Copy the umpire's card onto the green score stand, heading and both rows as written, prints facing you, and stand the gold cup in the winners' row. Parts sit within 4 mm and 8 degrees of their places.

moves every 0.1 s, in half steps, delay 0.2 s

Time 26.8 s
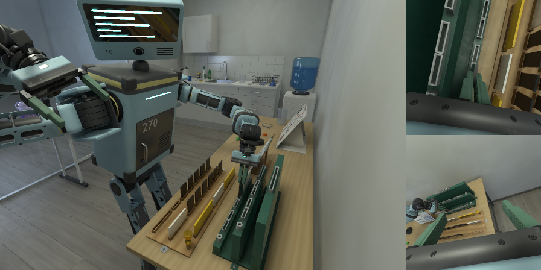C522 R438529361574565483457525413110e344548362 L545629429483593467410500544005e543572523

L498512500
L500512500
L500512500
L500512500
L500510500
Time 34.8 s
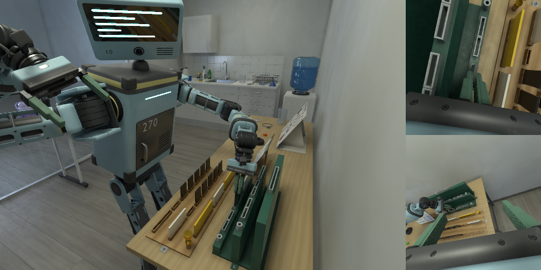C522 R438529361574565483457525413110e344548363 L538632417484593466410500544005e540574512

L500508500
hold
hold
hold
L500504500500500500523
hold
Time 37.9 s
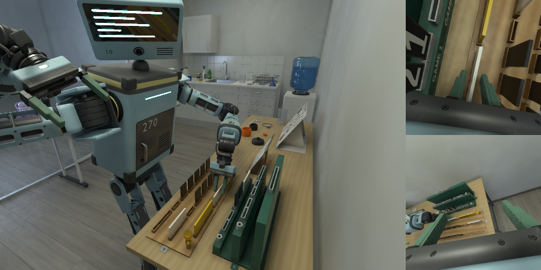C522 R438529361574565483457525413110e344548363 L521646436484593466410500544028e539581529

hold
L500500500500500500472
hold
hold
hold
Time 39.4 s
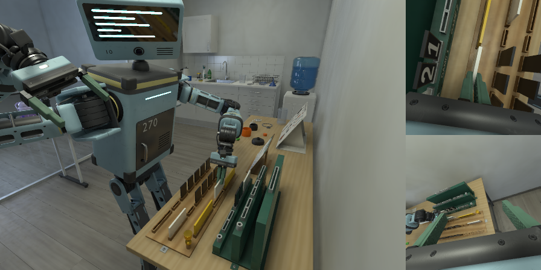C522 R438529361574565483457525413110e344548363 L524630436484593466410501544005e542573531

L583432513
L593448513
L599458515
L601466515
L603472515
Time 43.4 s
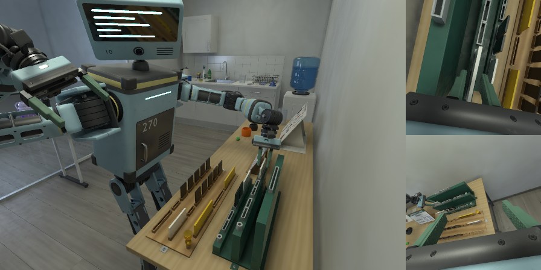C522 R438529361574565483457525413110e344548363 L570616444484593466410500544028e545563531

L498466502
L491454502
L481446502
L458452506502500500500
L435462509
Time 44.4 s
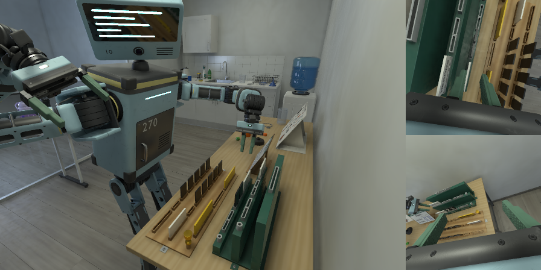C522 R438529361574565483457525413110e344548363 L545601447484593467410501544028e545558541

L399526514e496508507
L399530514502500500500
L401534512
L403540512
L405542513
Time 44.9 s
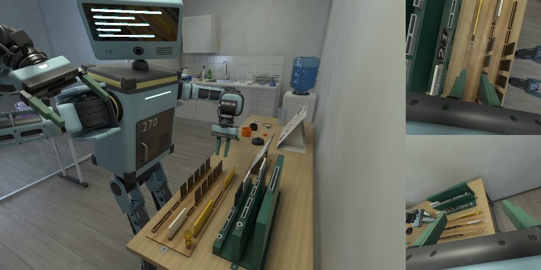C522 R438529361574565483457525413110e344548363 L518609450485594469410500544028e544562542

L412548512502502498500
L414556511
L424564511
L435572509e486552479
L458572506e484546487
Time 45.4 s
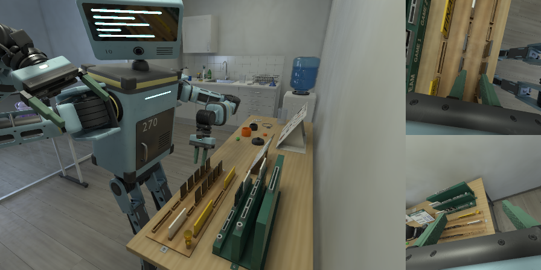C522 R438529361574565483457525413110e344548363 L495623453485594470411500545028e542573536

L477566503e484540497
L491554502
L498542502
L500530500
L500520500
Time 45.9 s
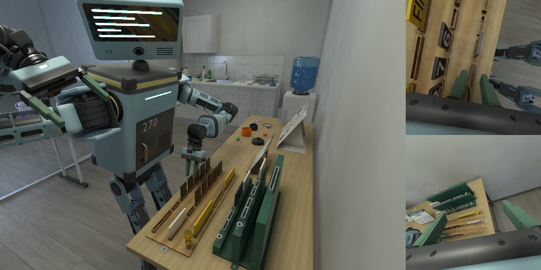C522 R438529361574565483457525413110e344548363 L489639454485594470411500545028e538583535

L502510500
L502504500
hold
hold
L500500500502500500472
hold
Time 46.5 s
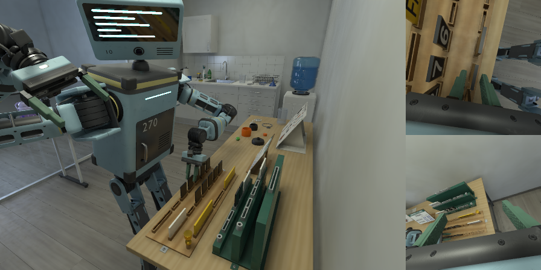C522 R438529361574565483457525413110e344548363 L489642454485594470411500545028e538584535

hold
hold
hold
hold
L500498500
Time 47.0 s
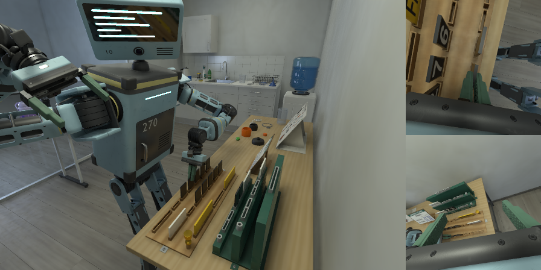C522 R438529361574565483457525413110e344548363 L489642454485595471411500545005e538584535

L500490500
L500480500
L500468500
L502460498
L509448496
L523438488
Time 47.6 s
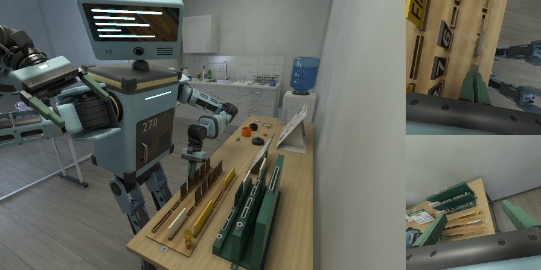C522 R438529361574565483457525413110e344548363 L489636454485594471411500545005e539581534

L545434479e519448496
L567436471500500500500e518444500
L581444464e516450501
L588456461e511462498
L593462458e508468493
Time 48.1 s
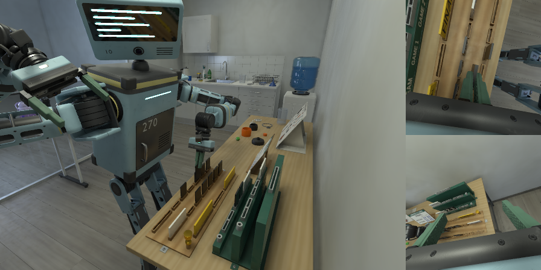C522 R438529361574565483457525413110e344548363 L502619448485594471411500545005e543569534

L593466456e507474487
L595472457e506478481
L597476455
L595478457
L595480455
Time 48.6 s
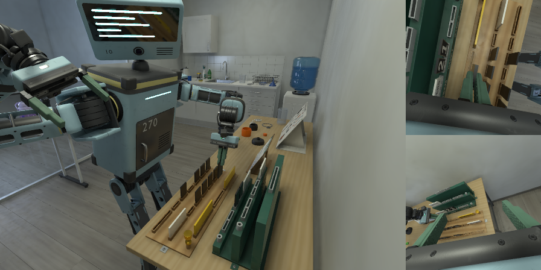C522 R438529361574565483457525413110e344548363 L528610437485594471411499545005e545562529

L595486455498498498500
L591490456
L580494462
L566498469
L545500479
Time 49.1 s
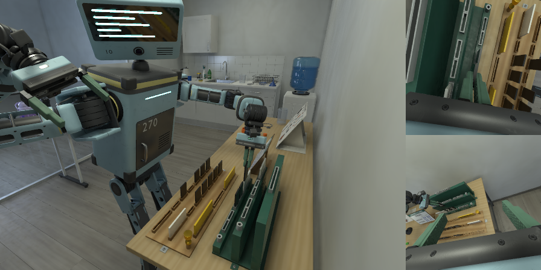C522 R438529361574565483457525413110e344548363 L552607426485594470411500545005e545559517

L528500485
L512500492
hold
hold
hold
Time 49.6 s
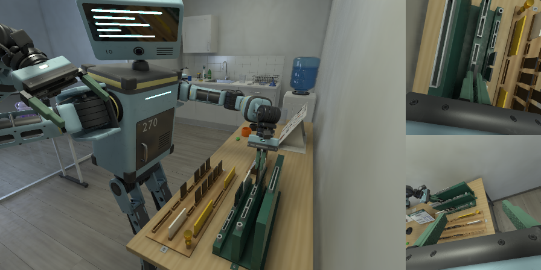C522 R438529361574565483457525413110e344548363 L559607422486594470410500544005e544559512

L502502500500500502500
L502506500
L500510500
L500512500
L500512500
L500512500
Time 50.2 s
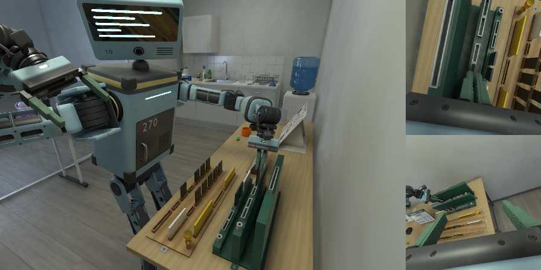C522 R438529361574565483457525413110e344548363 L559608422485594470410500544005e544560512

L498512500
L500512500
L500512500
L500512500
L500510500
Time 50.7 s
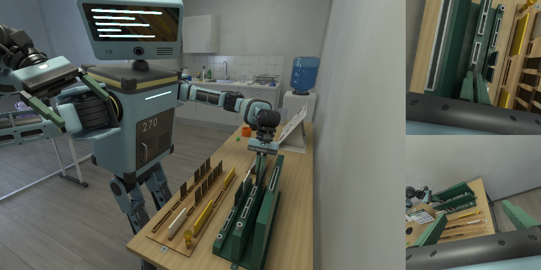C522 R438529361574565483457525413110e344548363 L559611422485594470410500544005e543561512

hold
hold
hold
L500504500500500500523
hold
hold
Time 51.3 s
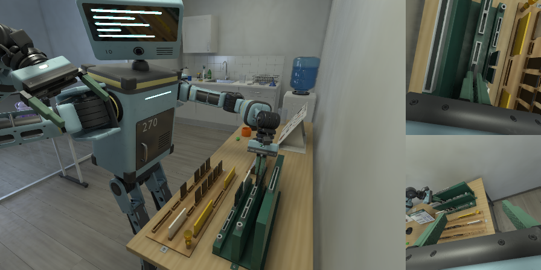C522 R438529361574565483457525413110e344548363 L559612422485594470410500544005e543562512

hold
hold
hold
L500496500
L500486500
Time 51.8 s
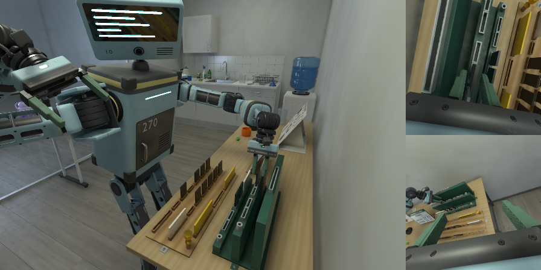C522 R438529361574565483457525413110e344548363 L559613422485594470410500544028e543562512

L500476500
L500468500
L498464502
L489458506
L475462511
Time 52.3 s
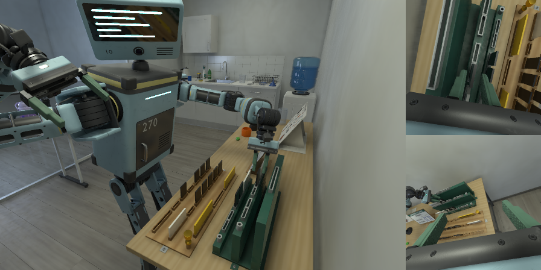C522 R438529361574565483457525413110e344548363 L559607422485594470410500544028e544559512

L457478520
L439502528
L423524535
L415536537
L412542539498500502500
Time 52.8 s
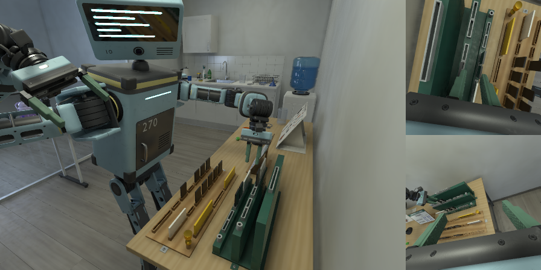C522 R438529361574565483457525413110e344548363 L548602427485594470410500544028e545558521

L414544539e500520541
L412544539
L414542539
L414546539
L419554536
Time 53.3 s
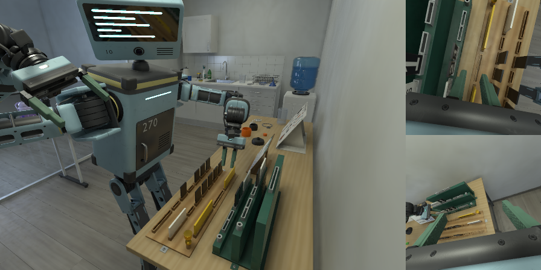C522 R438529361574565483457525413110e344548363 L525614437485594469410501544028e545565531

L428564532
L446572523
L468572514
L484564507
L495550503
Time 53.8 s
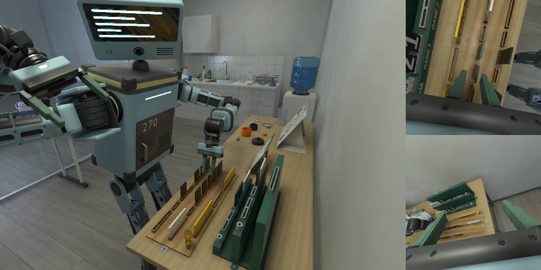C522 R438529361574565483457525413110e344548363 L506630445485594469410500544028e541576534

L498538500
L500526500
L500518500
hold
L500502500
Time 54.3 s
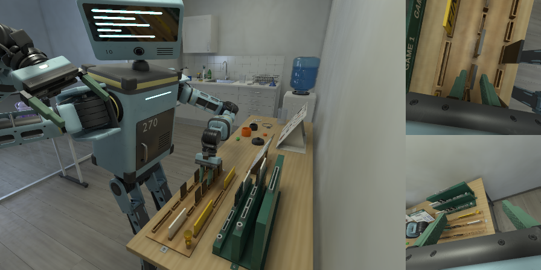C522 R438529361574565483457525413110e344548363 L505641446485594469410500544028e539581535

hold
hold
L500500500500500500472
hold
hold
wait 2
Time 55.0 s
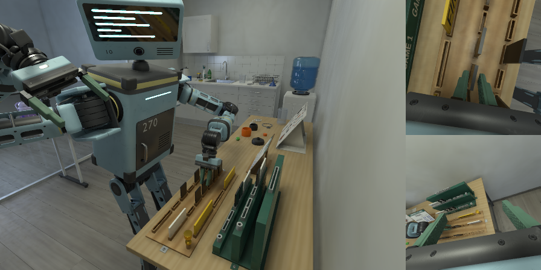C522 R438529361574565483457525413110e344548363 L505642446485594469410500544006e539581535

hold
L500496500
L500488500
L502476500
L500466500e508476500
L503458496
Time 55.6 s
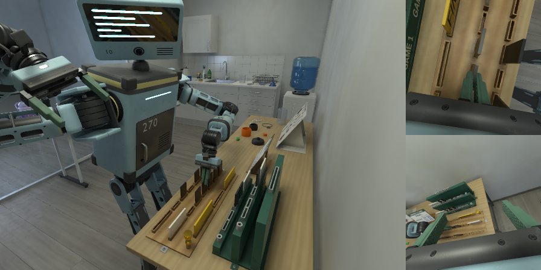C522 R438529361574565483457525413110e344548363 L505640446485594469410500544005e540580535

L515450489
L527444477
L545440462
L557442451
L564446446
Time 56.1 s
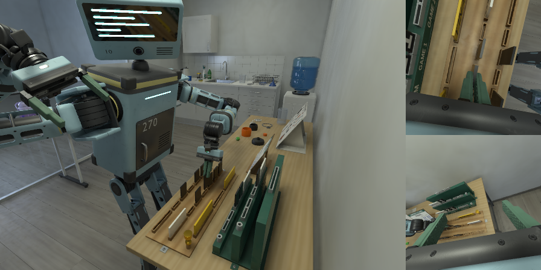C522 R438529361574565483457525413110e344548363 L509627442485594469410500544005e543572531

L567450445
L569454443
L570458441
L572462441
L575468444
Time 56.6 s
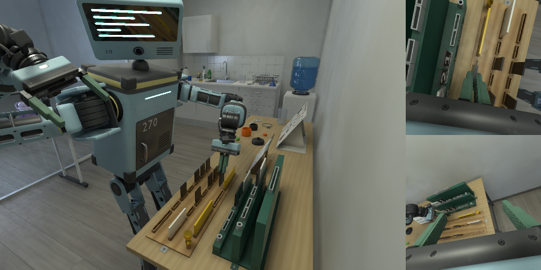C522 R438529361574565483457525413110e344548363 L527614428484594469410500544005e544564520

L577474445
L572482450
L564490458
L549500471
L532504482
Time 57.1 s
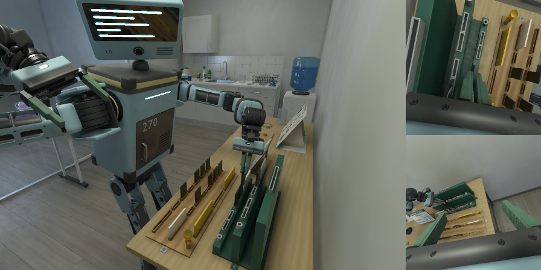C522 R438529361574565483457525413110e344548363 L546606414484594469411500545005e542559505

L520502490
hold
hold
hold
L500502500
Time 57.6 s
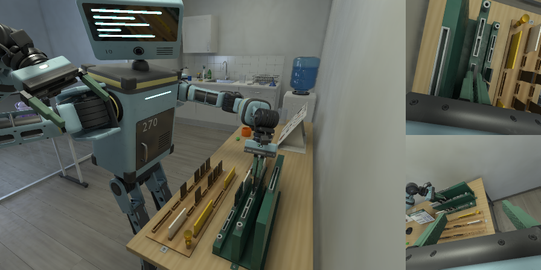C522 R438529361574565483457525413110e344548363 L553607410484594469410500544005e540559501

L500506500
L498510500
L498512500
L500512500
L500512500
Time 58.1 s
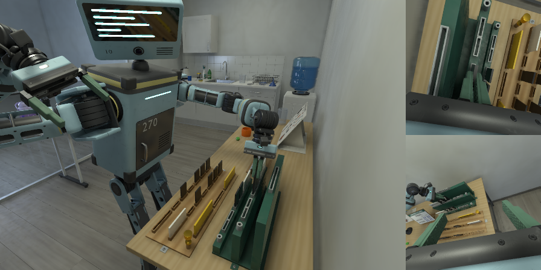C522 R438529361574565483457525413110e344548363 L553608410485594469410500544005e540560501

L500510500
L500512500
L500512500
L500512500
L500510500
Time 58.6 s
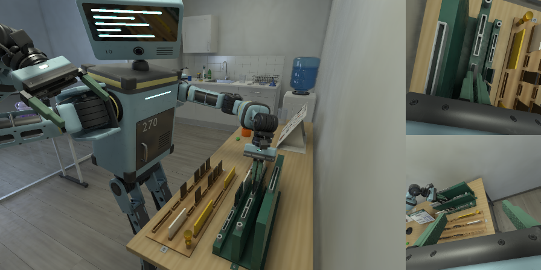C522 R438529361574565483457525413110e344548363 L553612410484594469410500544005e540561501

hold
hold
L500504500500500500523
hold
hold
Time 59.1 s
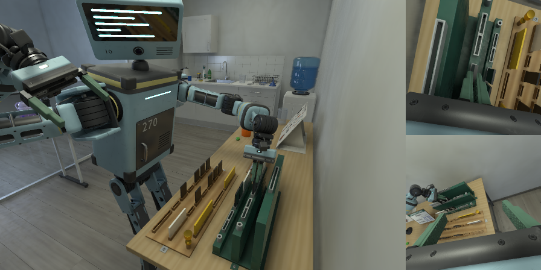C522 R438529361574565483457525413110e344548363 L553613410485594468410500544006e540562501

hold
hold
L500492502
L500484500
L500474500
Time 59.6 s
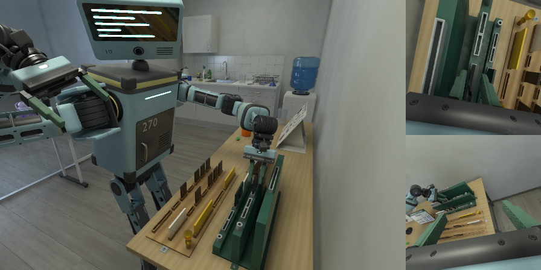C522 R438529361574565483457525413110e344548363 L553613410485594469410500544028e540562501

L500468500
L500460510
L499454526
L500454551
L500458576
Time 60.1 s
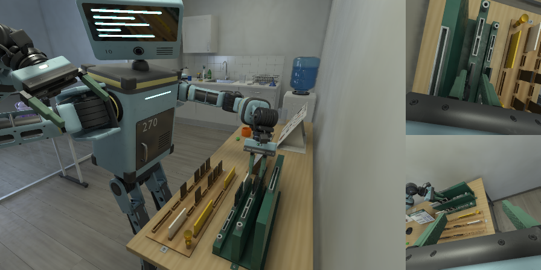C522 R438529360574565483457525413110e344548363 L553603413485594468410500544028e542557504

L501468594
L499474600
L499480604
L498486606e503490603
L500488606
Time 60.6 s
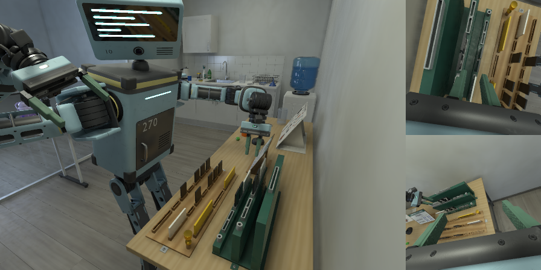C522 R438529361574565483458525413110e344548363 L552595437485594468410501544028e546555528

L501488604
L498492606
L500494606
L500494606
L501494604502500500505
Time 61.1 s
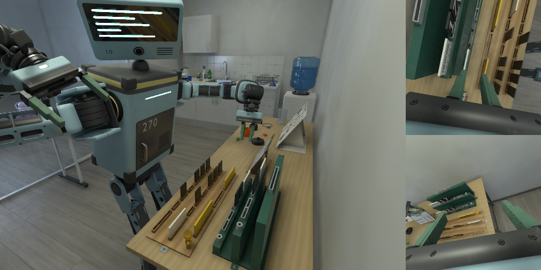C522 R438529361574565483458525413110e344548363 L552592465485594468410501544028e542554556

L499496604
L498498606502500500511
L498498606
L500498606500502502511
L501498604
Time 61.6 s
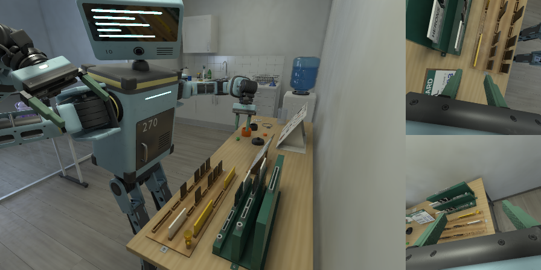C522 R438529361574565483458525413110e344548363 L551591494486594469410501544044e530552580

L499500604502500500511
L499500594
L500500578500500500511
L501500555
L500500537
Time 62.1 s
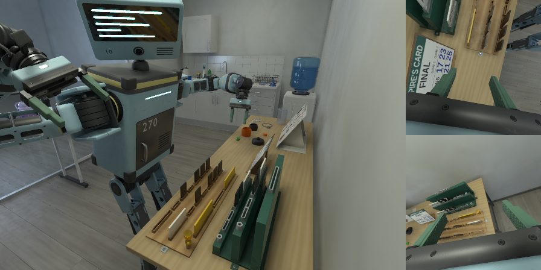C522 R438529361574565483457525413110e344548363 L551591519485594469410501545077e513548597

L500500518
L501500506
hold
hold
hold
R502500498
